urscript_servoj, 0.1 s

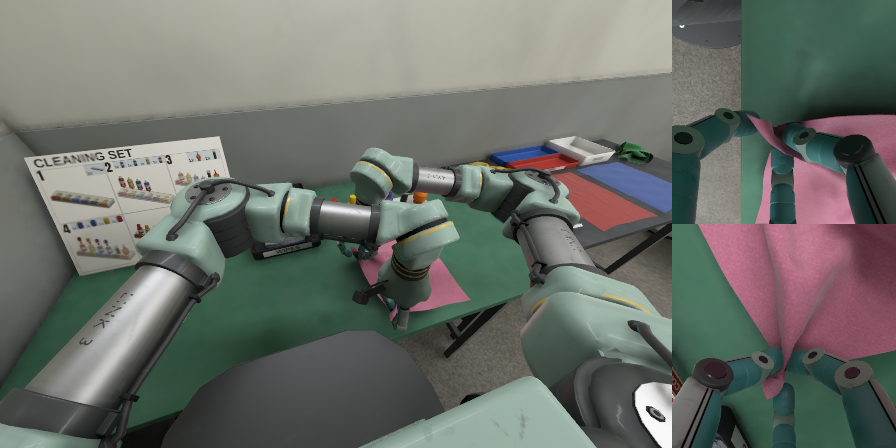R joints 82 46 -80 117 -133 116 74, 447 -199 50, 4 3 -100, -75 67 -1, 14, tips 0 -8 146, 5 6 146, -25 14 146. L joints 92 -21 -92 96 -123 103 121, 285 -215 51, 2 -5 -100, 80 60 -1, 15, tips 0 8 147, 25 -14 147, -8 -6 146. Torso joints 265. Base. Head -17 43. Camera 105 -27 506, 70 -21 -69, -30 -96 0
servoj([1.4327, 0.7953, -1.3896, 2.0501, -2.3237, 2.0161, 1.2977]) # right
rq_move(230) # right
set_thumb([0.000, -0.008, 0.146]) # right
set_index([0.005, 0.006, 0.146]) # right
set_middle([-0.025, 0.014, 0.146]) # right
servoj([1.6045, -0.3593, -1.6027, 1.6705, -2.1500, 1.8023, 2.1114]) # left
rq_move(228) # left
set_thumb([0.000, 0.008, 0.147]) # left
set_index([0.025, -0.014, 0.147]) # left
set_middle([-0.008, -0.006, 0.146]) # left
set_torso([0.265])
set_base([0.000, 0.000, 0.0000])
set_head([-0.3002, 0.7500])

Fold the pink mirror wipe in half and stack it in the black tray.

servoj([1.4705, 0.8045, -1.3639, 2.0560, -2.2959, 2.0406, 1.3011]) # right
rq_move(255) # right
set_thumb([0.000, -0.004, 0.144]) # right
set_index([0.004, 0.002, 0.144]) # right
servoj([1.6435, -0.3376, -1.5635, 1.7002, -2.1332, 1.8109, 2.0900]) # left
rq_move(255) # left
set_thumb([0.000, 0.005, 0.145]) # left
set_index([0.025, -0.015, 0.147]) # left
set_middle([-0.004, -0.002, 0.145]) # left
set_base([0.000, 0.000, -0.0002])
set_head([-0.3016, 0.7498])
